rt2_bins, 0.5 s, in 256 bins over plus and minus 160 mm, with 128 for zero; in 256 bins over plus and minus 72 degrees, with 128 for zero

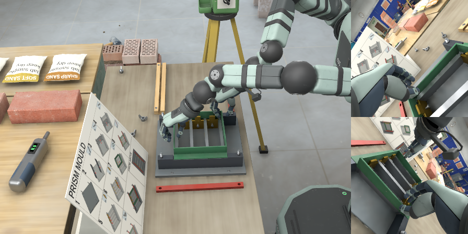R 526 74 101, 1 -4 -100, 100 0 1, 17, tips 13 24 104, 18 54 105, 3 54 105, -10 54 102. L 691 173 101, 1 -2 -100, -100 0 -1, 17, tips 13 -25 105, 18 -54 105, 3 -54 105, -11 -55 102. Base. Camera 630 1284 1065, 4 -78 -63, -100 -1 -5

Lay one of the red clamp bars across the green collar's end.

0 127 128 128 128 128 128 202 128 128 128 128 128 128 128 128 128 128 128 128 127 128 129 128 128 128 164 128 139 129 127 114 130 129 137 119 128 136 122 128 128 128
